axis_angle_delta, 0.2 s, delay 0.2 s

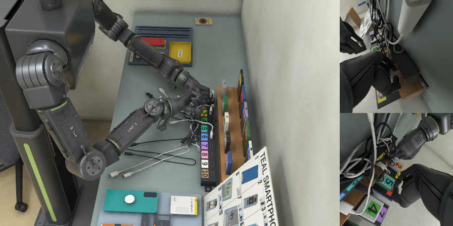R 515 46 105, 98 -12 -14, 12 99 0, 0, tips 14 33 90, 17 43 90, 5 37 57, -8 35 50, -18 33 46. L 535 176 41, 92 17 -34, -19 98 -2, 1, tips 10 -31 90, 15 -51 92, 5 -38 53, -9 -36 47, -18 -35 43. Base. Camera 492 -991 1109, -7 70 -71, 99 11 0

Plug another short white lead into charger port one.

right position: 0.0 0.0 0.0; rotation: -0.97 0.25 0.02 0.1; thumb: 0.0 0.1 -0.1; index: 0.0 -0.1 0.0; middle: 0.0 0.0 -0.1; ring: 0.0 0.0 0.0; little: 0.0 0.0 0.0
left position: 0.0 0.0 -0.2; rotation: -0.75 0.66 0.00 0.8; gripper: 0.0; thumb: 0.9 -2.5 -2.1; index: 0.7 2.9 -2.3; middle: 0.0 0.0 0.0; ring: 0.0 0.0 0.0; little: 0.0 0.0 0.1
base: 0.0 0.0 0.0
